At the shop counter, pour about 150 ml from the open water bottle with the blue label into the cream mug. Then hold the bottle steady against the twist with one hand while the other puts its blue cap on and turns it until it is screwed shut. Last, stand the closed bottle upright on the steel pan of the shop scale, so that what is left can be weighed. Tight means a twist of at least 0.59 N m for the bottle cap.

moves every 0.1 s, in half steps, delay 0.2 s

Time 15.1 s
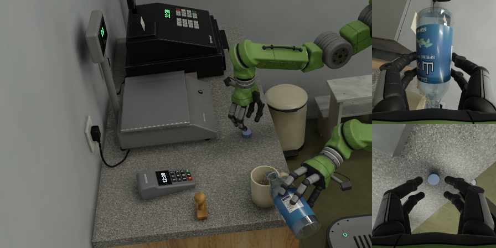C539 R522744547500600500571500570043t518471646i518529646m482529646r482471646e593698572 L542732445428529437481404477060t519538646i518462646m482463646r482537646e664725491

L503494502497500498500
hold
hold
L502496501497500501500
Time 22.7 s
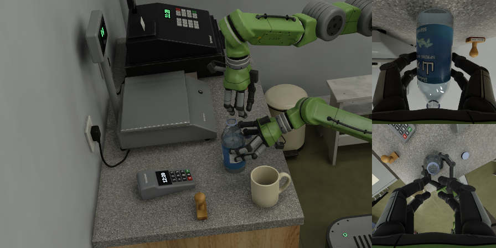C539 R516701507500600500544500590016t519484647i518516647m482516647r482484647e578659547 L509738510408537489512500401060t519538646i518462646m482463646r482537646e640727493

hold
R503498502
hold
Rt500498500i500502500m500502500r500498500
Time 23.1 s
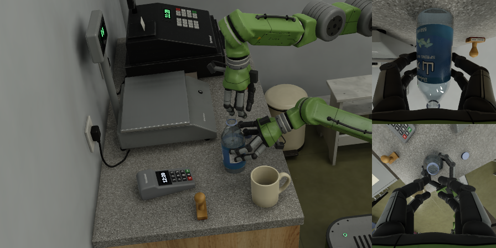C539 R515701507500600500544500590016t519484647i518516647m482516647r482484647e578659547 L509738510408537489512500401060t519538646i518462646m482463646r482537646e640727493

R504496508499508502500t500492500i500508500m500508500r500492500
R506492516497516501500t500487500i500513500m500513500r500487500
R509490525497526501500t500488500i500512500m500512500r500488500
R509490533499532502500t500493500
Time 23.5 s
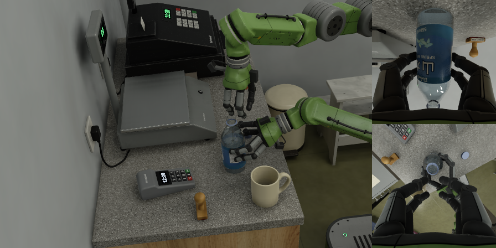C539 R516701508499600500548501588030t519477647i518523647m482522647r482478647e579659548 L509738510408537489512500401060t519538646i518462646m482463646r482537646e640727493

R510494535499536502500
R510498535496538502500
R510502535496538502500
R509506537497538501500
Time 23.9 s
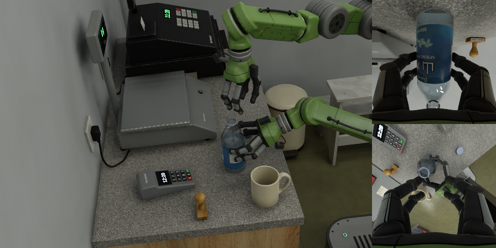C539 R517699514498600498568503573044t519470647i518530647m482530647r482470647e582660553 L509738510408537489512500401060t519538646i518462646m482463646r482537646e640727493

R509512537497538501500
R510516535496538502500
R510520535498538503500
R510524535499538502500
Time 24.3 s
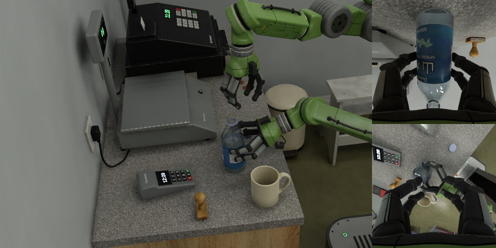C539 R518702521496600496585506552044t519470647i518530647m482530647r482470647e586664559 L509738510408537489512500401060t519538646i518462646m482463646r482537646e640727493

R510530535497538501500
R509534537496538502500
R508540534496538502500
R508544534496538502500
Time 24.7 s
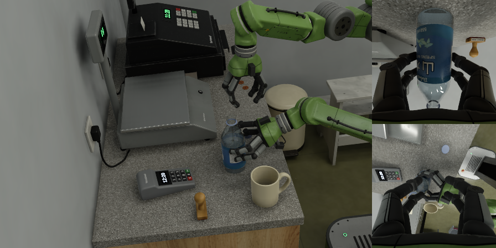C539 R520708529493600495596508527044t519470647i518530647m482530647r482470647e590669564 L509738510408537489512500401060t519538646i518462646m482463646r482537646e640727493

R508548534496538502500
R508552534495538504500
R508556534495536504500
R508562534496536502500
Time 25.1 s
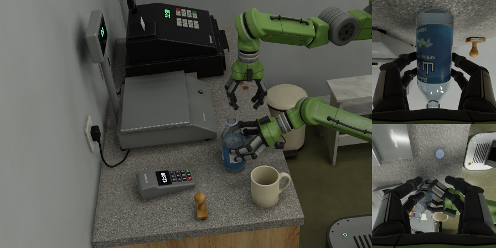C539 R521718535490599495599510500044t519470647i518530647m482530647r482470647e596677568 L509738510408537489512500401060t519538646i518462646m482463646r482537646e640727493

R508566534496538502500
R508570532493538503500
R506570530493536503500
R506568528496532502500
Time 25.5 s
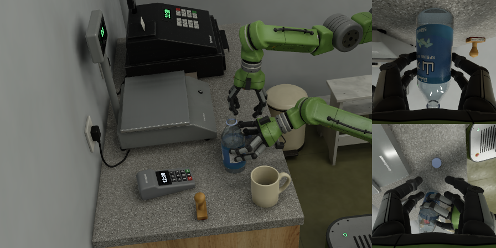C539 R522731542486599494596512473044t519470647i518530647m482530647r482470647e601686573 L509738510408537489512500401060t519538646i518462646m482463646r482537646e640727493

R504556522498526503500
R504540515498518503500
R504520508499510502500
hold
